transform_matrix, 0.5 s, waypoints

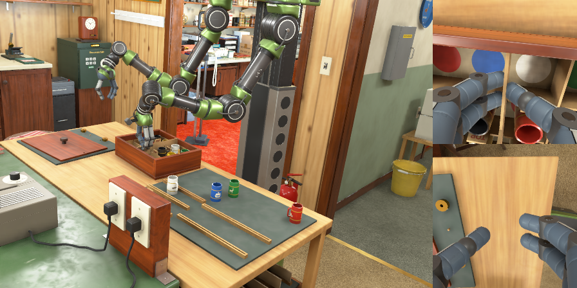R 555 -434 167, 0 0 -100, -96 -27 0, 30, tips 0 -24 146, 12 23 147, -12 23 147. L 586 56 81, -4 11 -99, 10 -99 -11, 0, tips 0 7 144, 12 -7 146, -12 -6 146. Base. Camera 1301 1477 675, -57 -75 -34, -81 58 9
right matrix: 0.271 -0.962 0.002 0.555 -0.962 -0.271 -0.001 -0.434 0.002 -0.001 -1.000 0.167; gripper: 0.030; thumb: 0.000 -0.024 0.146; index: 0.012 0.023 0.147; middle: -0.012 0.023 0.147
left matrix: 0.994 0.104 -0.037 0.586 0.108 -0.988 0.111 0.056 -0.025 -0.115 -0.993 0.081; gripper: 0.000; thumb: 0.000 0.007 0.144; index: 0.012 -0.007 0.146; middle: -0.012 -0.006 0.146
base: 0.000 0.000 0.000

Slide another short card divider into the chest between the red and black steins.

right matrix: 0.271 -0.962 0.002 0.555 -0.962 -0.271 -0.003 -0.434 0.003 -0.001 -1.000 0.167
left matrix: 0.994 0.105 -0.037 0.586 0.109 -0.988 0.111 0.056 -0.025 -0.115 -0.993 0.079; gripper: 0.009; thumb: 0.000 0.013 0.145; index: 0.012 -0.013 0.146; middle: -0.012 -0.012 0.147
